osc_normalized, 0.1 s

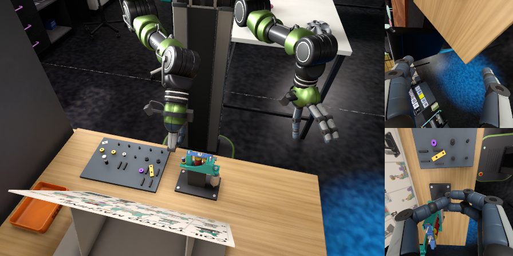R 501 29 977, 5 -1 -100, -100 -3 -5, 0, tips 0 -9 129, 12 10 132, -12 4 129. L 413 404 1008, 61 33 -72, -63 -34 -69, 126, tips 0 75 145, 12 -74 147, -12 -74 147. Base. Camera 952 165 1533, -68 -13 -72, -20 98 1

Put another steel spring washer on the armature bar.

[0.052, 0.071, 0.064, 0.000, 0.000, 0.000, 1.00, 0.000, 0.000, 0.000, 0.000, 0.000, 0.000, 0.000, 0.000, 0.000, -0.002, 0.001, 0.000, 0.000, 0.000, 0.000, -1.00, 0.000, 0.000, 0.000, 0.000, 0.000, 0.000, 0.000, 0.000, 0.000, 0.000, 0.000, 0.000]
